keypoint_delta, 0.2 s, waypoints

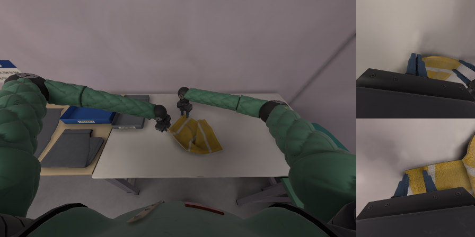R 55 708 645, 7 100 -5, 80 -8 -59, 36. L -83 674 482, 10 98 17, 48 -20 85, 3. Base. Head 0 49. Camera 727, 0 76 65, 100 0 0

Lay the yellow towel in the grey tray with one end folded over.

R500503500 L500500500502499504498501496 B500500500 E500499
